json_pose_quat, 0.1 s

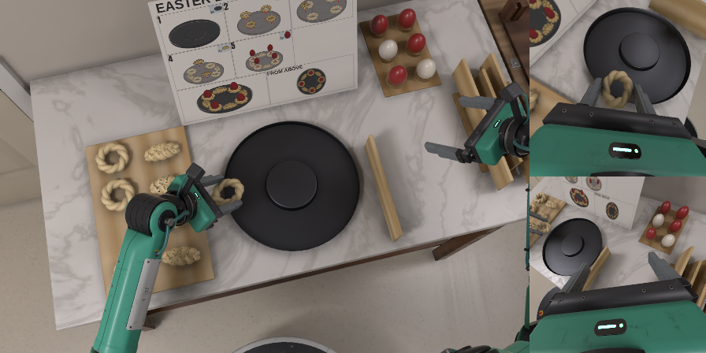R 455 -547 209, 66 32 -68, 43 -90 0, 110. L 562 -119 64, 12 -71 -70, -98 -17 0, 59. Base. Camera 227 -62 1149, 29 -13 -95, -43 -90 -1
{"right": {"position": [0.455, -0.547, 0.209], "rotation": [0.091, -0.893, -0.204, -0.391], "gripper": 0.110}, "left": {"position": [0.562, -0.119, 0.064], "rotation": [0.250, 0.706, -0.592, 0.298], "gripper": 0.059}, "base": [0.000, 0.000, 0.000]}

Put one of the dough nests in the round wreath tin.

{"right": {"position": [0.455, -0.546, 0.209]}, "left": {"position": [0.558, -0.148, 0.050], "rotation": [0.259, 0.688, -0.613, 0.289], "gripper": 0.057}}
